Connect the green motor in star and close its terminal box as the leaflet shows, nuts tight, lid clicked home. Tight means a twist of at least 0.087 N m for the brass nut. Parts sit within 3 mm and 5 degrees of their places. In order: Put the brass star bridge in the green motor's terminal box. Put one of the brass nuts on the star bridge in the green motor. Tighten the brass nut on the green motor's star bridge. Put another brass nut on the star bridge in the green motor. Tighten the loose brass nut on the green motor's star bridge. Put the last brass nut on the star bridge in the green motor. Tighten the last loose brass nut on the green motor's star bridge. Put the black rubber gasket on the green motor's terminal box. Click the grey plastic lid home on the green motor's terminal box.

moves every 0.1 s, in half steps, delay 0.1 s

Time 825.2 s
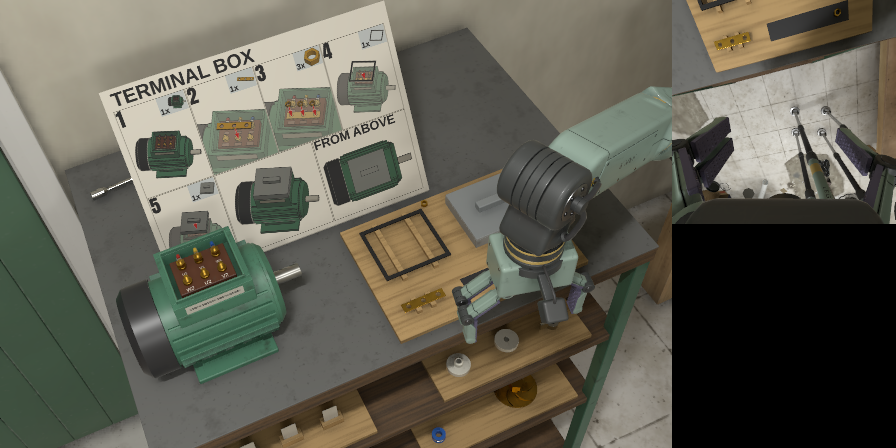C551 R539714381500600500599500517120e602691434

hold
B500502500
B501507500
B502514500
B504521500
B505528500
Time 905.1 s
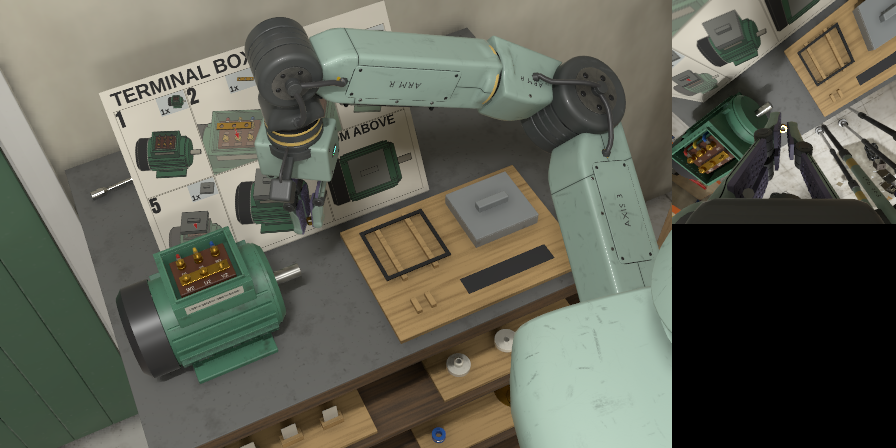C551 R474697411500600500599499486007e554673428

R451500482501462502500
R451504482500462500500
R450506481500462500500
R452506480501464502500
R455506480499466503500e460496484
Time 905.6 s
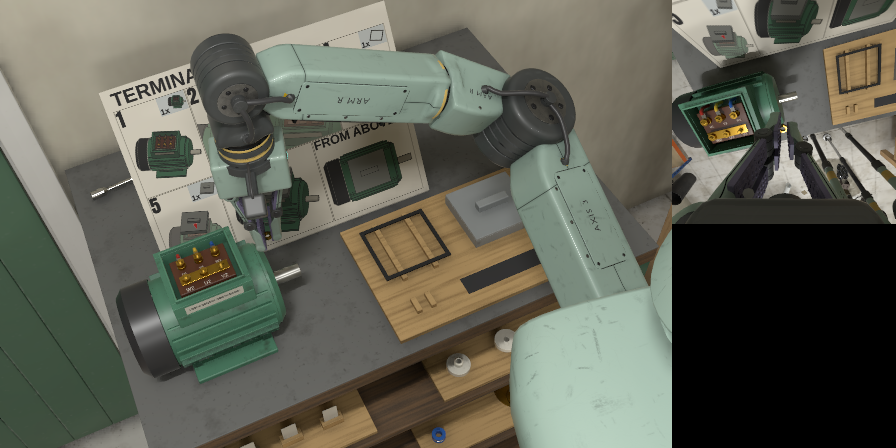C551 R461697406500600500598500521007e540675425

R469504487498478501500
R491502497500492500500
hold
hold
hold
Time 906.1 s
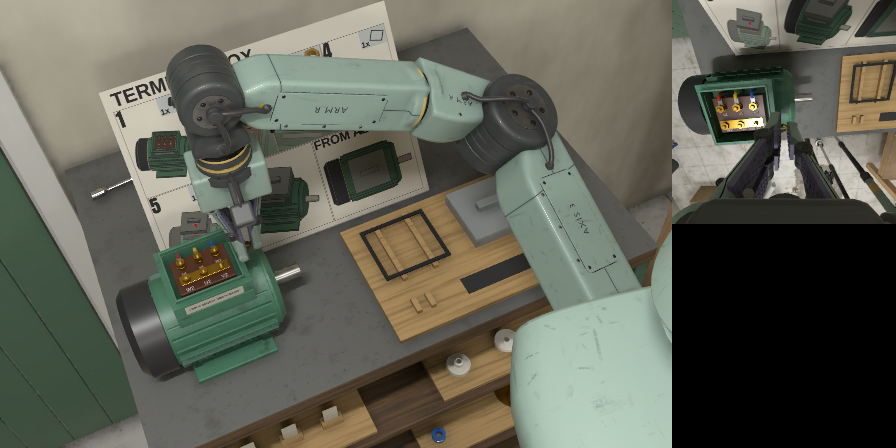C551 R457698404500600500595500531007e537675423

hold
R483502492500486500500
R464504486500472500500
R460504484500472500500
R469504487501478502500
R480502492501484502500
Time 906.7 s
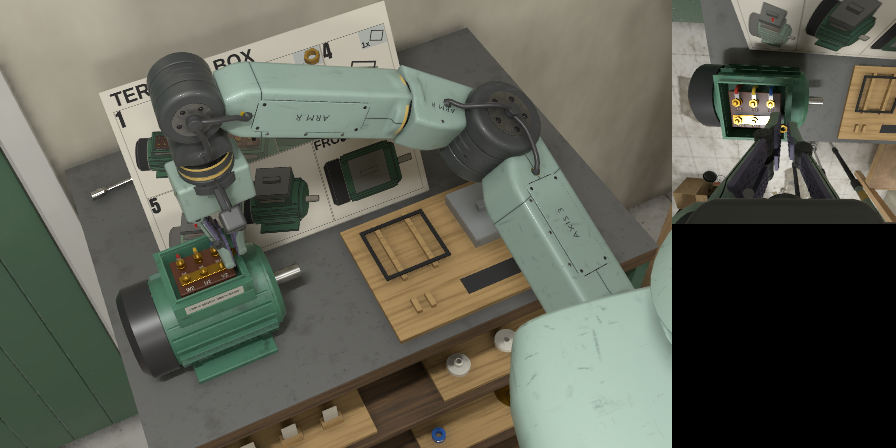C551 R450699401500600500588500547007e529675420

R488502496500490500500
hold
R499500498
hold
hold
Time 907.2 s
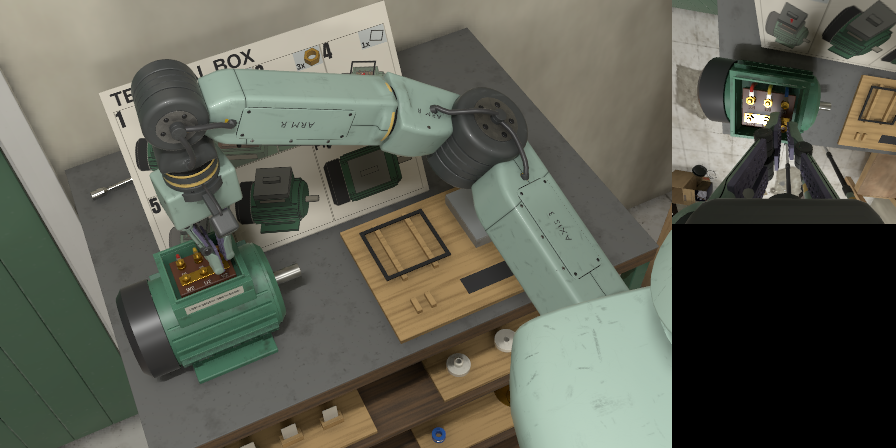C551 R448699400500600500585500552007e528676419

hold
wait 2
R498506501
R498510501
R500512500
R500510500
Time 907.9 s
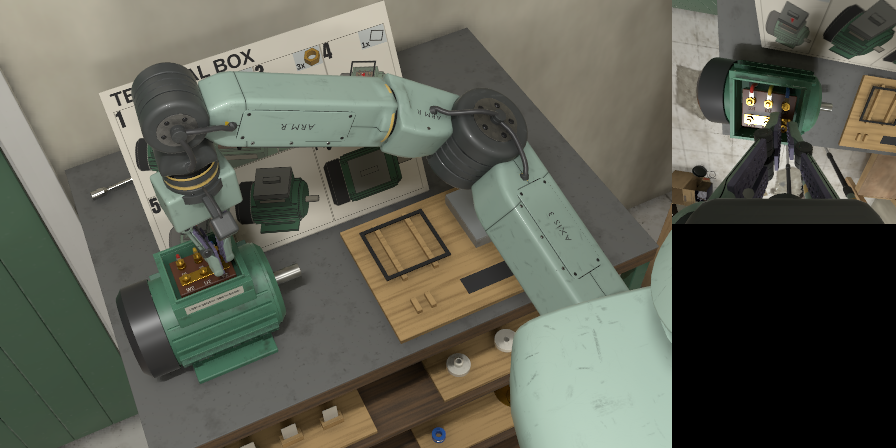C551 R448701400500600500585500552007e528676420

R500508500
R500506500
R500504500
R500502500501504502500
R500502500500518500500
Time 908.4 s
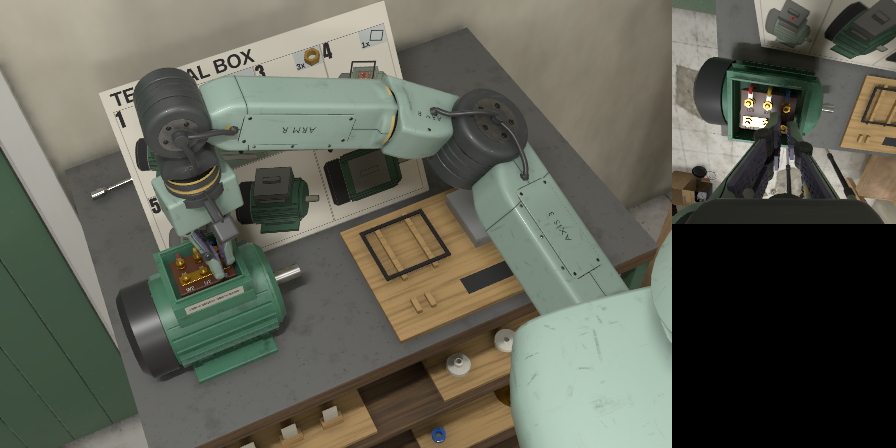C551 R448702400500600500586500551007e528677420

R500502500500528500500
R500502500500522500500
hold
hold
R500500500500500500506
